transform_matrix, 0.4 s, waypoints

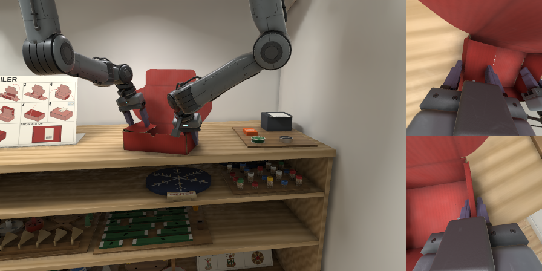R 372 -136 30, 51 -21 -83, -27 -96 8, 15. L 441 77 81, 20 -25 -95, -28 -94 19, 55. Base. Camera -718 -128 324, 97 -4 -24, -4 -100 0
right matrix: 0.818 -0.265 0.510 0.372 -0.181 -0.961 -0.210 -0.136 0.546 0.080 -0.834 0.030; gripper: 0.015
left matrix: 0.941 -0.276 0.197 0.441 -0.224 -0.942 -0.250 0.077 0.255 0.191 -0.948 0.081; gripper: 0.055
base: 0.000 0.000 0.000

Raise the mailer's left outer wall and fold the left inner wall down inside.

right matrix: 0.819 -0.264 0.509 0.372 -0.164 -0.958 -0.234 -0.136 0.550 0.108 -0.828 0.022; gripper: 0.010
left matrix: 0.915 -0.279 0.293 0.439 -0.229 -0.954 -0.194 0.077 0.334 0.110 -0.936 0.069; gripper: 0.049
